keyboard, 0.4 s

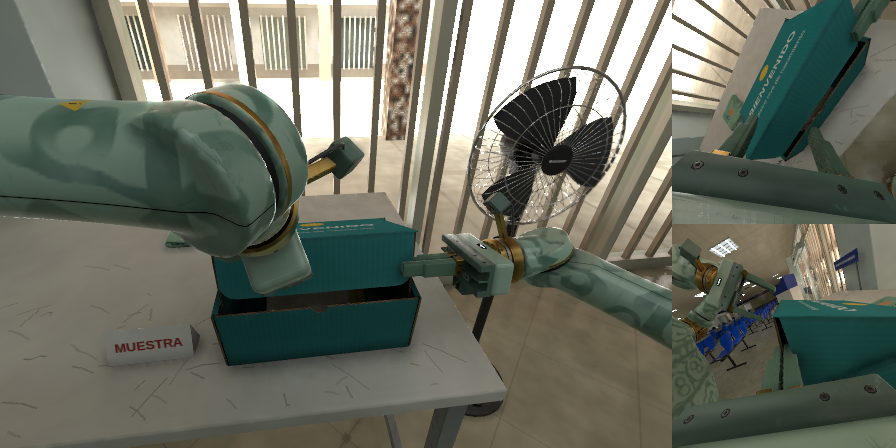R 102 274 354, -99 -1 -13, -13 18 97, 2. L -63 209 307, -1 71 70, 38 65 -66, 70. Base. Head -8 30. Camera 445, 0 50 87, 100 0 0

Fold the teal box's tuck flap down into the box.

R> f9 s1 i3 x2 L> d20 r1 w16 k5 e7 j10 z5
